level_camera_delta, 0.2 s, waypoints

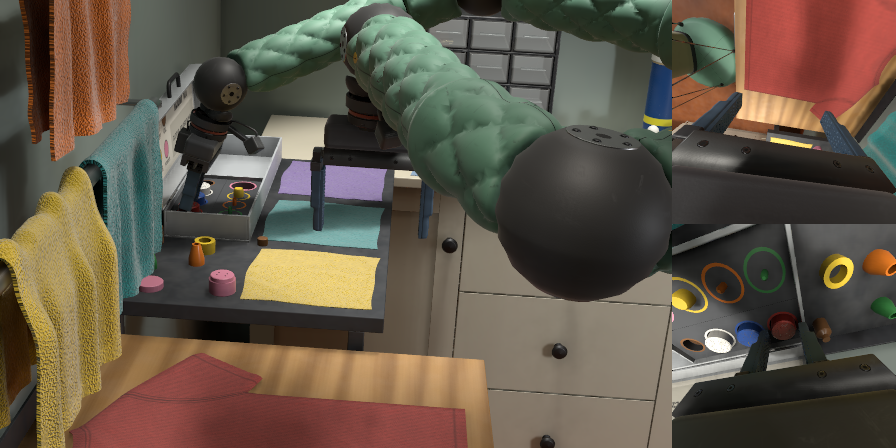R -222 646 1738, -25 97 3, -10 0 -100, 40. L 59 456 1170, 0 100 0, -99 0 10, 110. Base. Camera 708, 2 37 93, 100 -4 0

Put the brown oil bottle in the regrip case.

R503490498500500500506 L500500500
